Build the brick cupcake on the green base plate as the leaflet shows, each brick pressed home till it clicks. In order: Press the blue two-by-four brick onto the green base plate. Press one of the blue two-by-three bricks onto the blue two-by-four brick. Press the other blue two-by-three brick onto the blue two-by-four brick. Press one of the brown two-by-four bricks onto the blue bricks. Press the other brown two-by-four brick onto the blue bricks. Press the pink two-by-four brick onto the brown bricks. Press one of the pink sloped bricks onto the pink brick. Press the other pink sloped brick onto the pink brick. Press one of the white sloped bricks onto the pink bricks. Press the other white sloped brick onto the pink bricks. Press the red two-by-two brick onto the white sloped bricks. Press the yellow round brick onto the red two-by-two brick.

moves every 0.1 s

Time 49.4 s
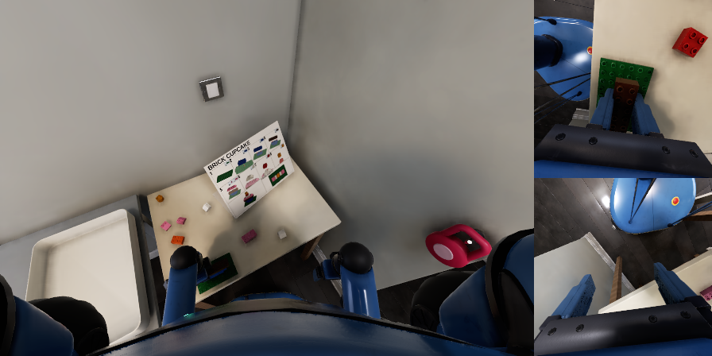C555 R553687284500600500400500495094e553642205 L440714290500600500454500589031e449648211

L500500500
hold
hold
L500500500500500500515
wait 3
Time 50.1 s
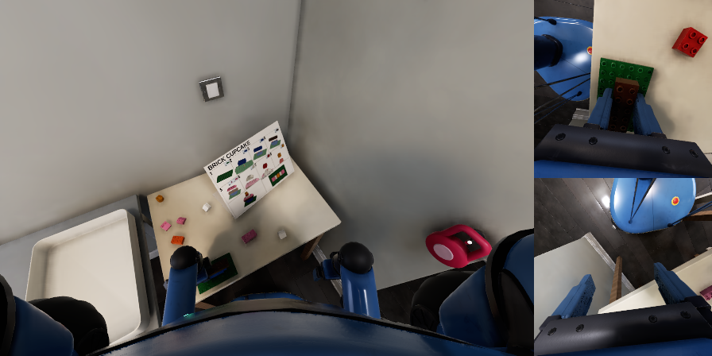C555 R553686284500600500400500495094e553642205 L440714290500600500454500589042e449648211

hold
hold
L500494500
L500483500
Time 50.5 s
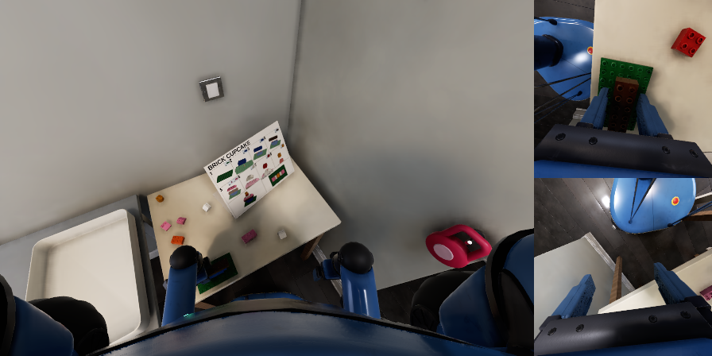C555 R553687284500600500400500495094e553642205 L440712290500600500454500589046e449647211

L508476508500499500500
L522476521500498500500
L533482533500497500500
L538491539499496500500
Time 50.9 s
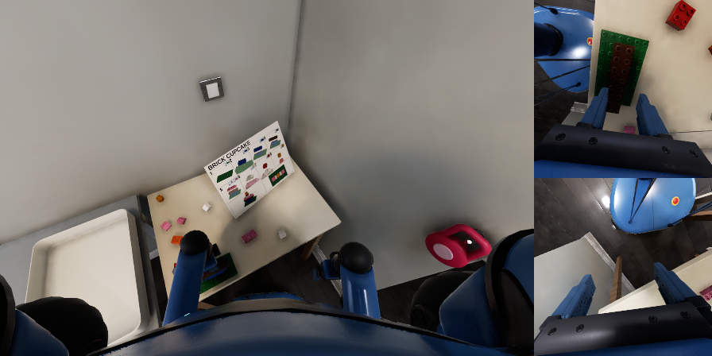C555 R553686284500600500400500495094e553642205 L451703301499600500451499587046e444650219

L540498542499495499500
L542500542500496499500
L542503541500496499500
L541509540500496499500
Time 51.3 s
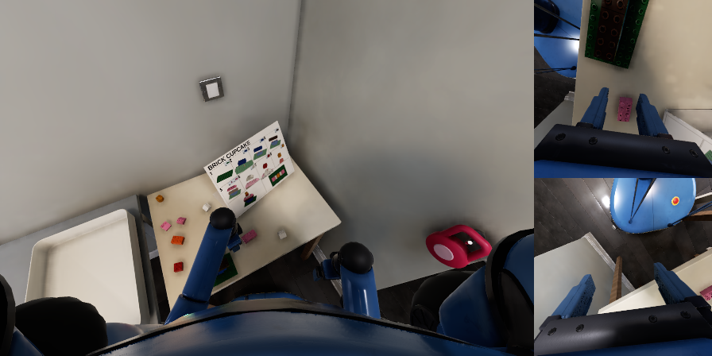C555 R553687284500600500400500495094e553642205 L469704318500600500446500584046e444654240

L536517536500496500500
L528525529501496500500
L518527519501497499500
L508524509500498499500
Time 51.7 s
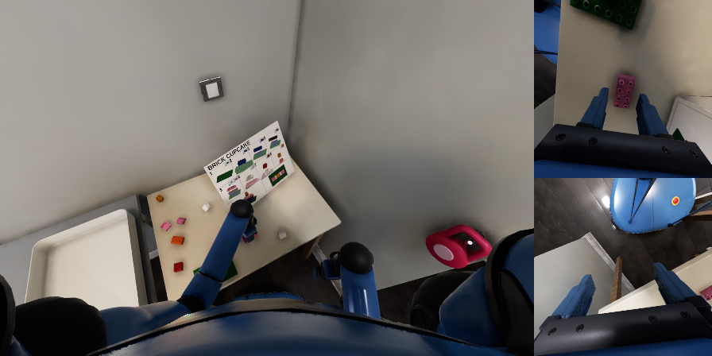C555 R553687283500600500400500495094e552642205 L479713328499600500442500581046e449653254

L503516503
hold
L500501500
hold
hold
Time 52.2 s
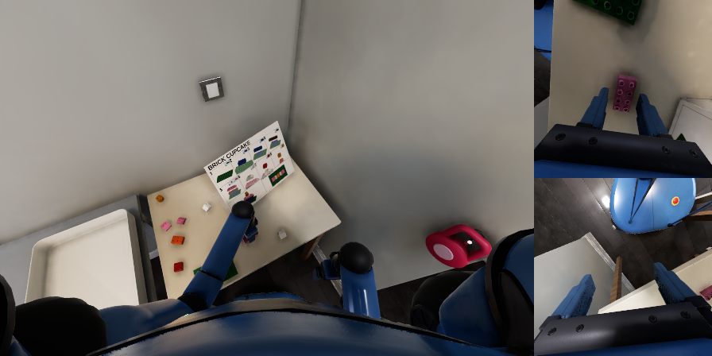C555 R553687284500600500400500495094e553642205 L480717329500600500441500581046e450653256

L501506502
L501511503
L501513502
L501513502501499500500
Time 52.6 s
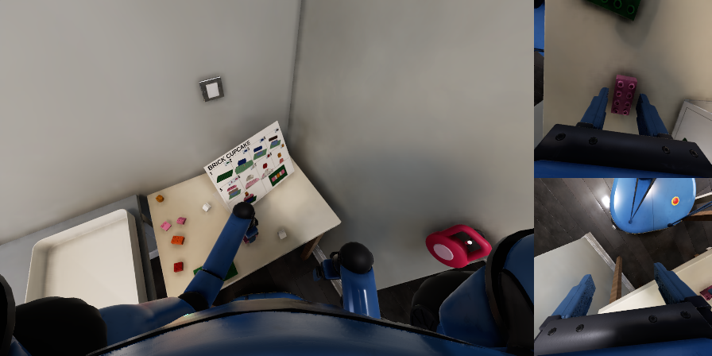C555 R553687284500600500400500495094e553642205 L480720330500600500441500581046e451653257

L501512501
L500508500500500500500
L500504500
hold
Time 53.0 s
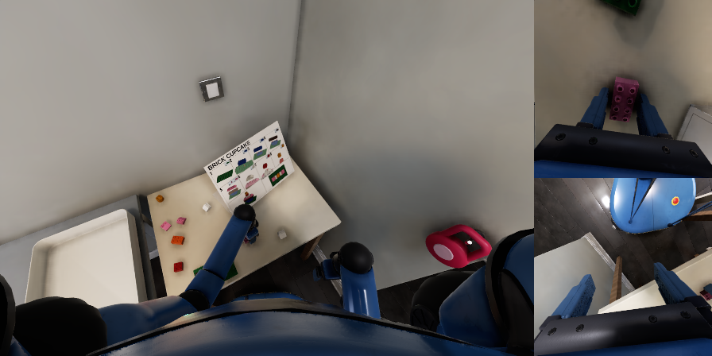C555 R553687284500600500400500495094e553642205 L480725330500600500441500580046e451653257

hold
hold
L500500500500500500460
L500500500500500500460
L500499500500500500460
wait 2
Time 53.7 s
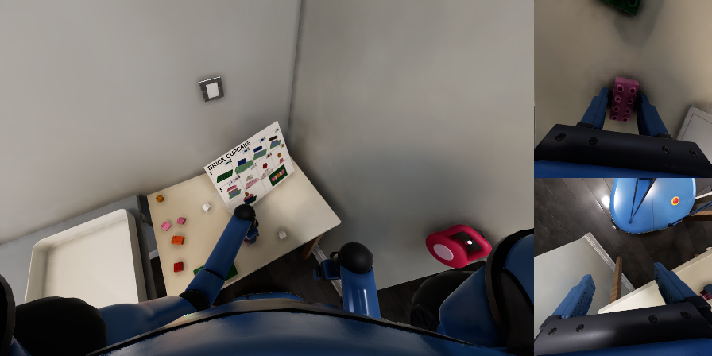C555 R553687284500600500400500495094e553642205 L480725330500600500441500580046e451653257

hold
hold
L500500500500500500463
hold
hold
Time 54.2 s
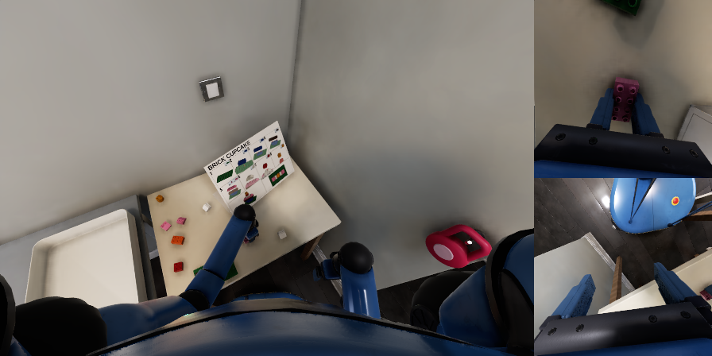C555 R553687284500600500400500495094e553642205 L480725330500600500441500580031e451653257

L500494500
L500483500
L497471496500501500500
L492461491500502500500
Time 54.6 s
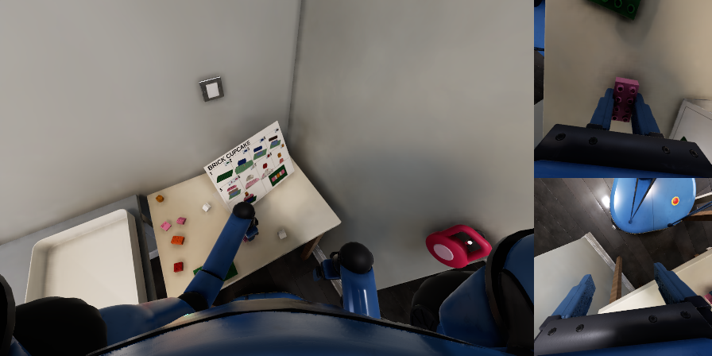C555 R553687284500600500400500495094e553642205 L480718330500600500441500581030e450653255

L484461482500504500500
L476469472499504500500
L469480466499504500500
L466488463500504500500
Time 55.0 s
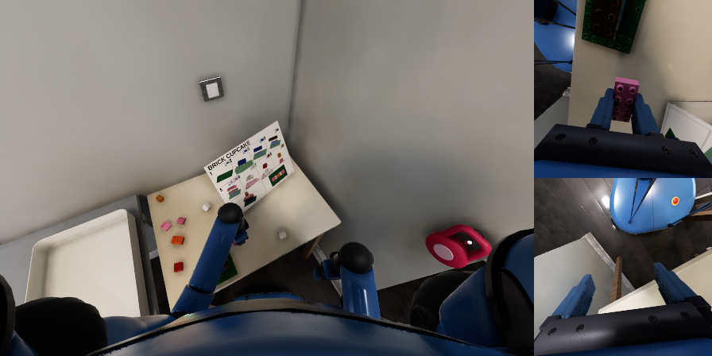C555 R553687284500600500400500495094e552642205 L470704319501600500446500584030e445654243

L466494461500504501500
L466497460500504501500
L466499462499504501500
L469502465499504501500
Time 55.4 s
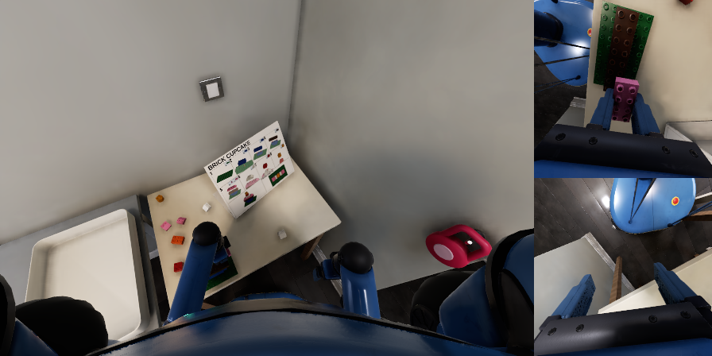C555 R553687284500600500400500495094e553642205 L457702304501600500450500587030e442651224

L476507473500503500500
L484510482500502500500
L492509491
L497505497
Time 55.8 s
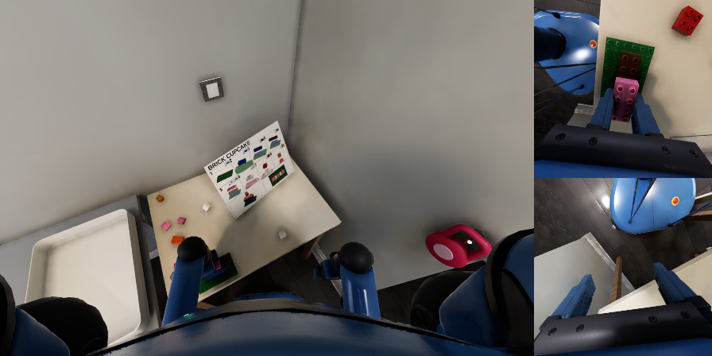C555 R553687284500600500400500495094e553642205 L448705294501600500454500589030e444649214

hold
hold
hold
L500500500
L500502501
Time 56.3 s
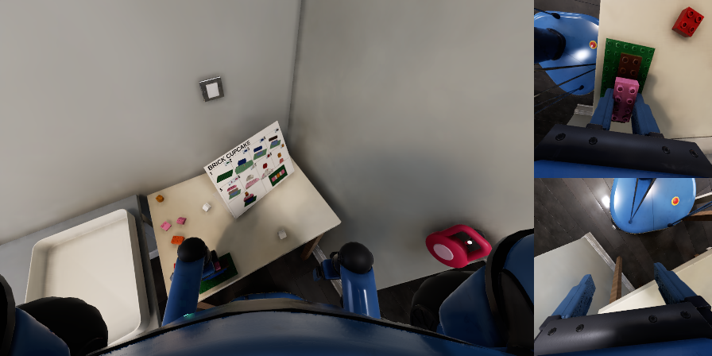C555 R553687284500600500400500495094e553642205 L447706294500600500454500589030e444649214

L500503501500501500500
L500504500
L500504500
L500504500
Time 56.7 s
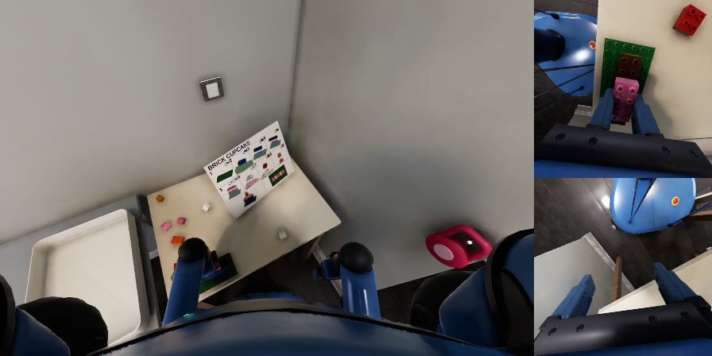C555 R553687284500600500400500495094e553642205 L447708294500600500455500589030e444649214

L500505500
L500507500
L500510500
L500513499
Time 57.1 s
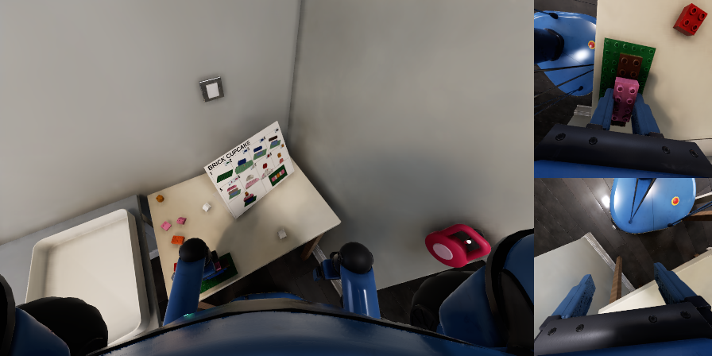C555 R553687284500600500400500495094e552642206 L447709295500600500455500589030e444649215

hold
hold
L500506499
L500502499
L500501499
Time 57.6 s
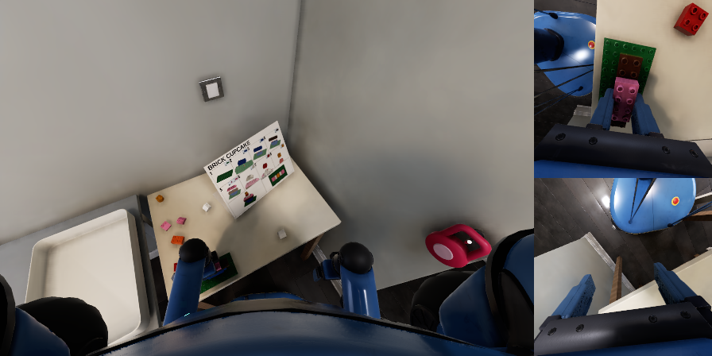C555 R553687284500600500400500495094e552642205 L447709294500600500455500589030e444649214

hold
L500500500
hold
hold
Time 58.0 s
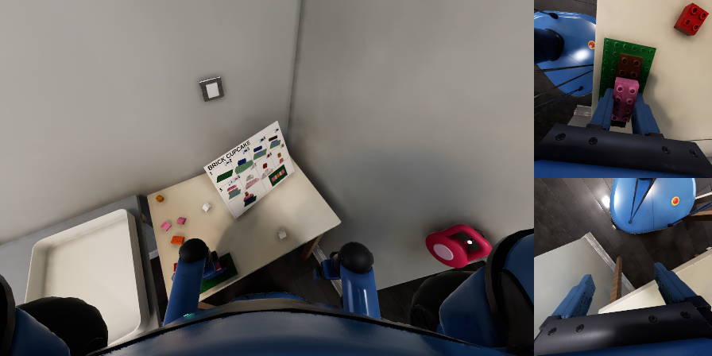C555 R553686284500600500400500495094e553642205 L447709294500600500455500589030e444649214

L500500500500500500515
hold
hold
hold
hold
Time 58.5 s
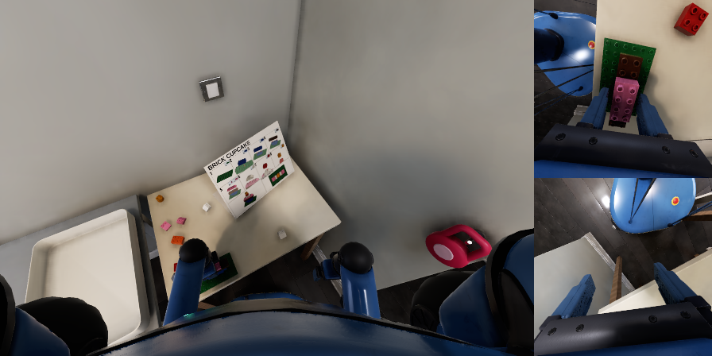C555 R553686284500600500400500495094e553642205 L447709294500600500455500589045e444649214

hold
L500498500
L500488500
L498477502500498500500
L487474514500492500500
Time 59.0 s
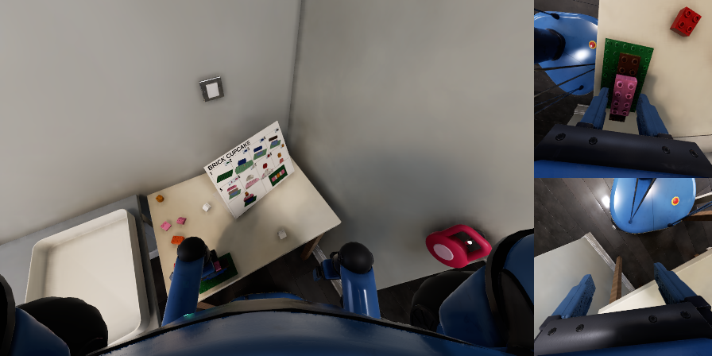C555 R553687284500600500400500495094e553642205 L447703294500600500454500589045e444649214

L475477528500485500500
L467490538499482500500
L463504543499481500500
L461512545500481500500
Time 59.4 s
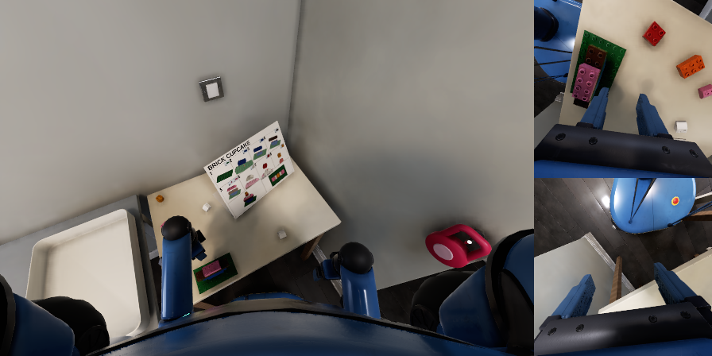C555 R553687284500600500400500495094e552642205 L434699309501600500433501574045e447653232

L460514544500481501500
L461514543500480501500
L462514544500480501500
L462515544500481501500
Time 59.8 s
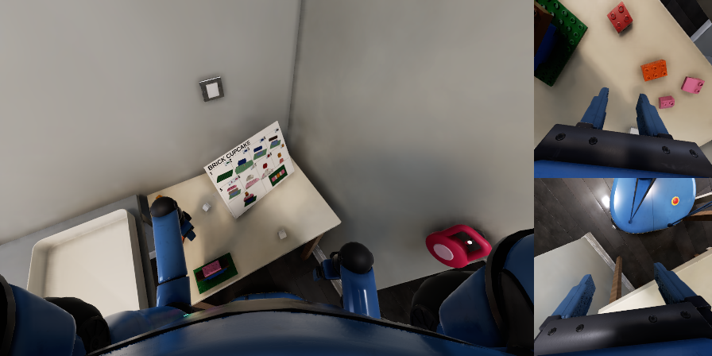C555 R553686284500600500400500495094e553642205 L419704326501600500416501554045e442653254

L462516543501481501500
L466518540501482501500
L471519534501484500500
L480518523501489500500
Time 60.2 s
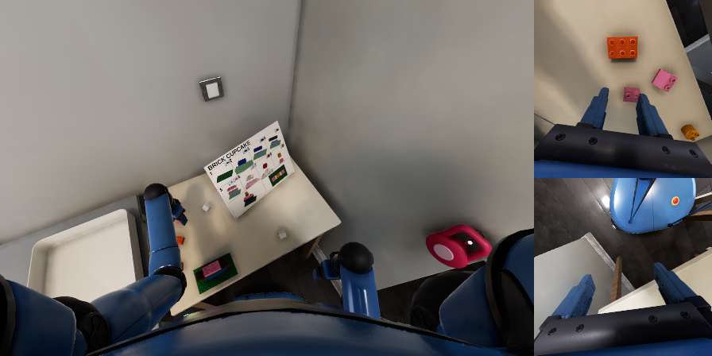C555 R553687284500600500400500495094e553642205 L402713346501600500404501527045e433648273

L490515512501494501500
L497509505500497501500
hold
hold
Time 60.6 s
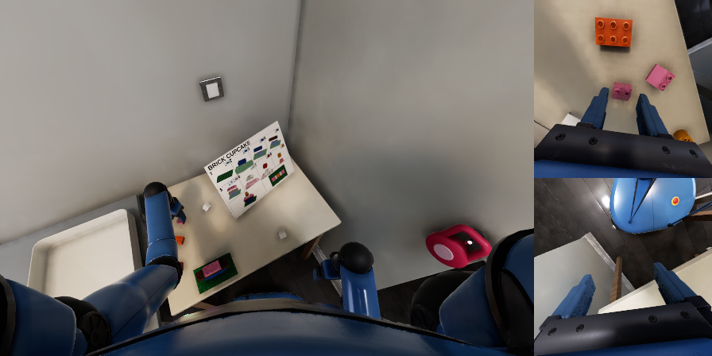C555 R553687284500600500400500495094e553642205 L399717349500600500402500521045e431646277

hold
L501506501
L502511502
L502513501
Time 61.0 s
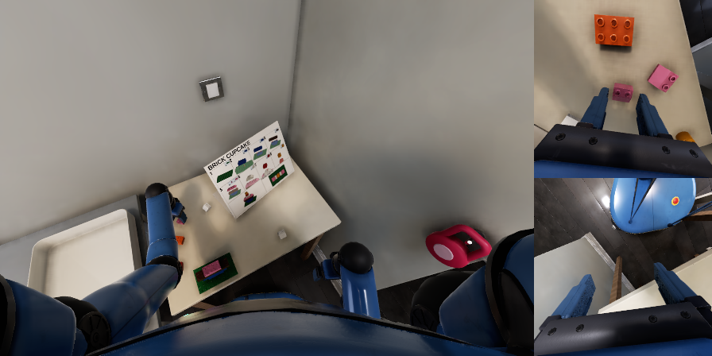C555 R553687284500600500400500495094e553642205 L399719349500600500402500521045e431646278

L501514501
L501512500
L500508500
hold
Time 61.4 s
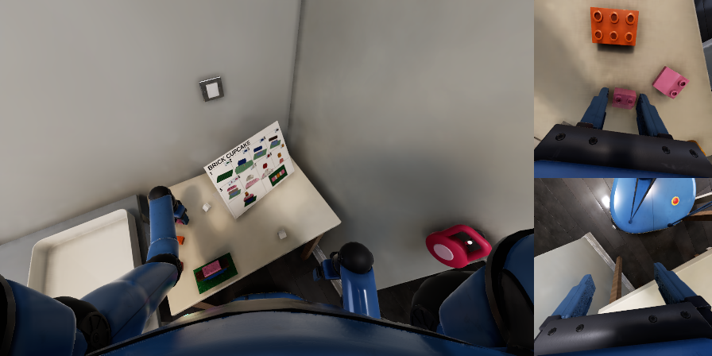C555 R553687284500600500400500495094e553642205 L400724350500600500402500521045e430645279

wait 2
L500500500500500500460
L500500500500500500460
L500500500500500500460
hold
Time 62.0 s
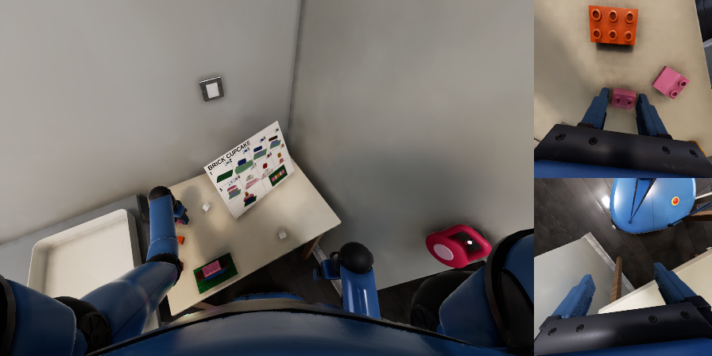C555 R553687284500600500400500495094e553642205 L399725350500600500402500521037e430645279

L500500500500500500463
hold
L501493500
L501481500
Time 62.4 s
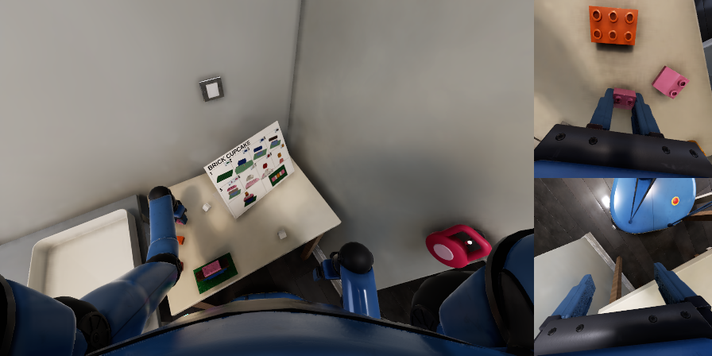C555 R553687284500600500400500495094e553642205 L400724350500600500402500521031e430645279

L509472492500504500500
L523469479500511500500
L536472469500517500500
L543478463500519500500
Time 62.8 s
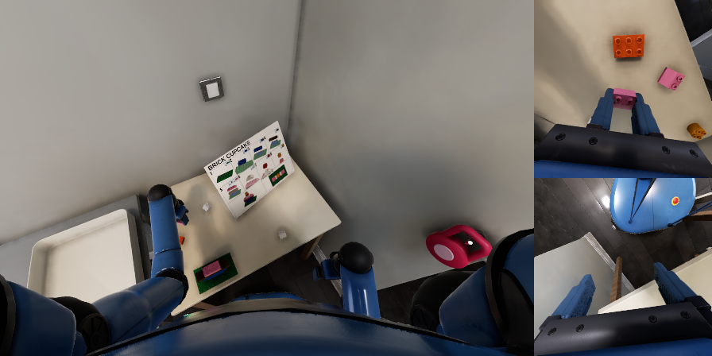C555 R553687284500600500400500495094e553642205 L408711342500600501406499535031e437650267

L546484461499520499500
L546487461499520499500
L545487461499519500500
L546487460499519500500
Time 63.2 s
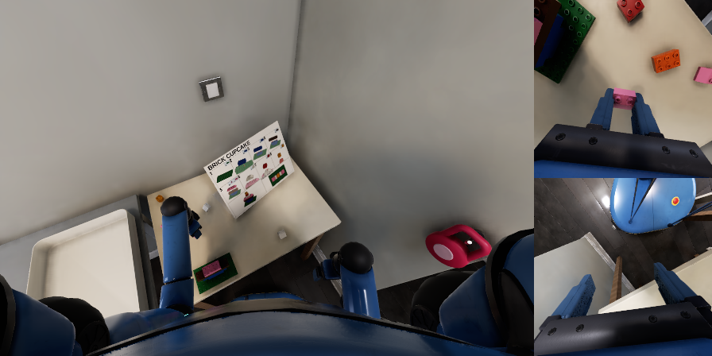C555 R553687284500600500400500495094e553642205 L428704325499600500420499561031e445654247

L546488460500520499500
L546488460500520499500
L544490461499519499500
L541494465499517499500
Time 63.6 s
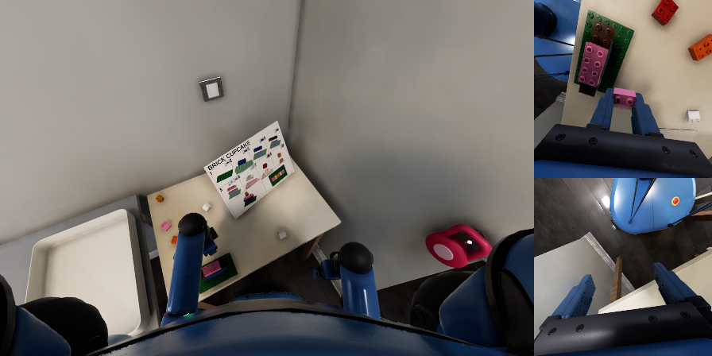C555 R553687284500600500400500495094e552642205 L448699309499600501441499581031e445653229

L533500472499514499500
L521506481499509499500
L511508490500505499500
L505505496
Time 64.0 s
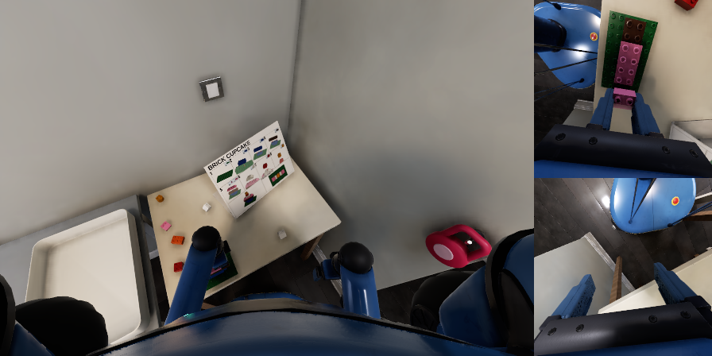C555 R553687284500600500400500495094e553642205 L458700300500600500453500589031e440651222

hold
hold
hold
L500504500
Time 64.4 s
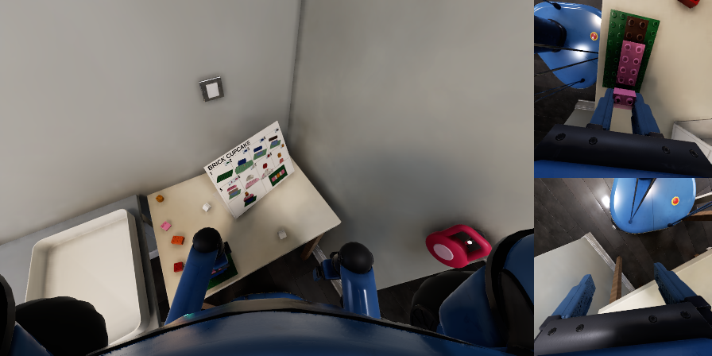C555 R553687284500600500400500495094e553642205 L458701299500600500454500589031e440651222

L500509501
L499511500
L499511500
L499509499
